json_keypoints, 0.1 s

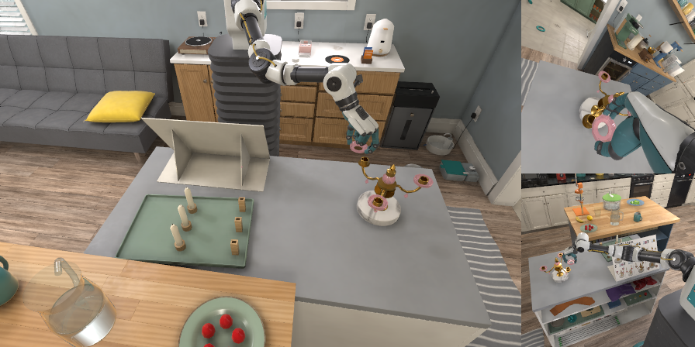R 447 -722 209, 0 0 -100, 82 -57 0, 48, tips 15 12 124, 24 75 126, 7 75 125, -10 43 56, -22 41 51. Base. Camera 229 -1517 798, -10 73 -68, 99 11 -3
{"arm": {"points": [447.3, -722.3, 328.7, 419.3, -702.7, 208.8, 475.1, -741.8, 208.7], "thumb": [15.0, 11.8, 124.4], "index": [23.8, 74.5, 125.6], "middle": [6.5, 75.2, 125.3], "ring": [-9.9, 43.0, 55.6], "little": [-21.7, 41.4, 50.7]}, "base": [0.0, 0.0, 0.000]}

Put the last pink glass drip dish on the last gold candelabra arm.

{"arm": {"points": [446.6, -722.9, 328.6, 424.7, -707.5, 208.6, 468.6, -738.2, 208.6], "thumb": [15.7, 33.8, 121.4], "index": [22.6, 64.5, 123.3], "middle": [6.2, 63.8, 122.3], "ring": [-10.0, 43.3, 55.3], "little": [-21.3, 41.4, 50.7]}, "base": [12.4, 4.7, -0.003]}
